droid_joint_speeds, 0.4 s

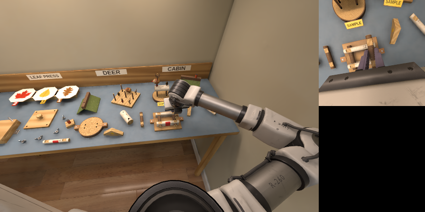R joints 54 92 -91 128 -111 76 52, 709 80 86, 41 8 -91, 39 -92 9, 16. Torso joints 667. Base. Camera 246 23 598, 66 20 -73, 29 -96 0

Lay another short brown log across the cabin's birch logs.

[-0.01, -0.02, -0.05, 0.03, -0.06, -0.01, 0.05, 0.91, 0.000, 0.000, 0.000, 0.000]
